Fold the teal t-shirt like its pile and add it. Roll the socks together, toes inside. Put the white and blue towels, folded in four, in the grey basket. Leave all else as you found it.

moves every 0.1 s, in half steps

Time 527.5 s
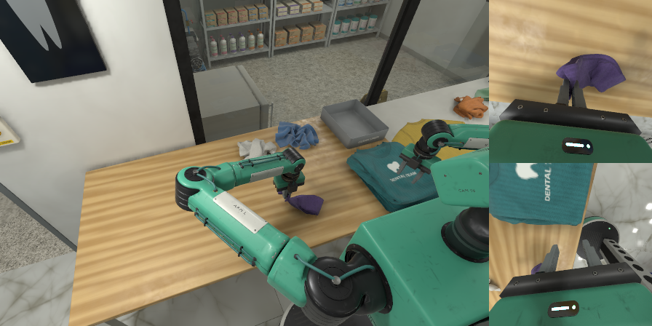C549 R651698403500600500561500421049e741639379 L538724400500600500596500529006e464643351

L519446500
L521446500500504500500
L523446501500504500500
L523446501500504500500
L525446500500504500500e515468513
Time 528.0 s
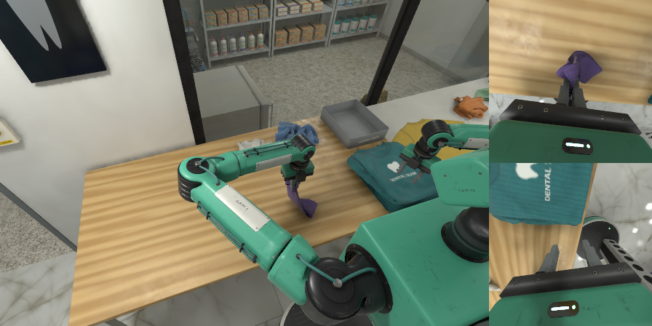C549 R651698403500600500561500421049e741639379 L545708401500600500597500524006e466636354

L525448500500504500500
L525448500500504500500
L525448500500504500500
L525450500500506500500
L525450500500506500500
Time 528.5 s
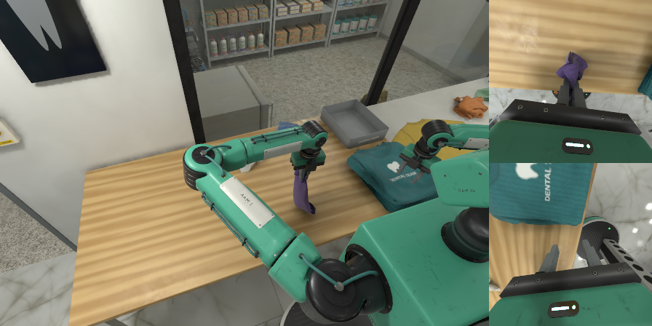C549 R651698403500600500561500421049e741639379 L553694402500600500598500520006e471629358

L528450498498506499500
L528450498500506500500
L528450496500506500500e523470514
L530452497501504498500
L532452498501506498500
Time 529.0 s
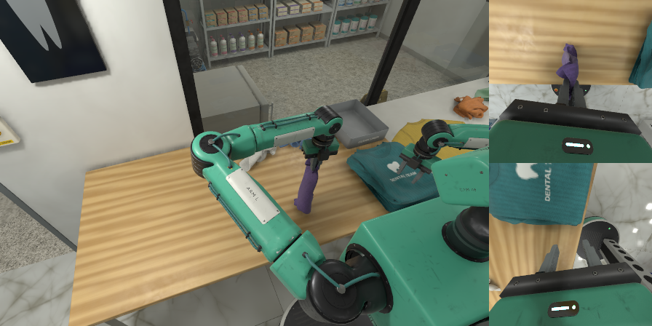C549 R651698403500600500561500421049e741638379 L561681402500600500599500515006e477621361

L531452495500506500500
L533452494500506500500
L533454494500506500500
L535454494500506500500
L535454494500506500500
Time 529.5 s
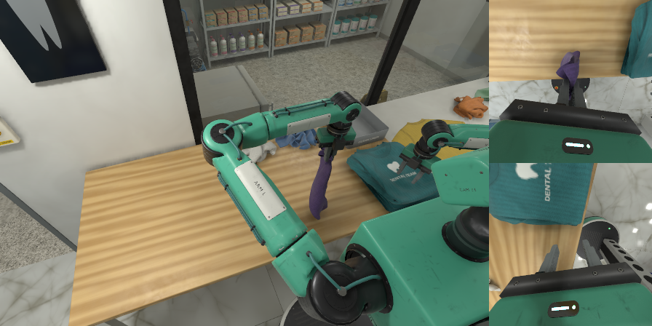C549 R651698403500600500561500421049e741638379 L571668401500600500600500509006e484615365

L536456492500506500500e532472510
L536458492500506500500
L537458491500506500500
L537458489501508498500
L537460489501510498500
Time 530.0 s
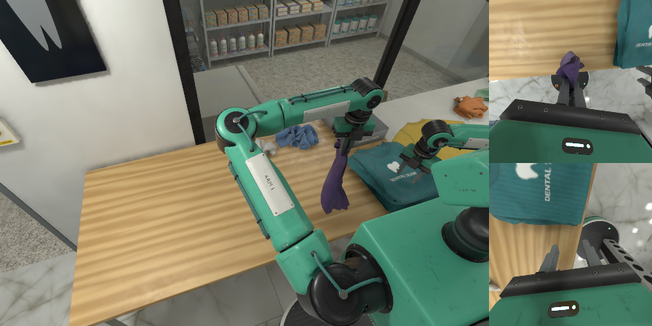C549 R651698403500600500561500421049e741639379 L581657399500600500600500503006e493608367

L540462487500510500500
L535468488500508500500
L531474489500506500500
L522480490500504500500
L515484492500504500500
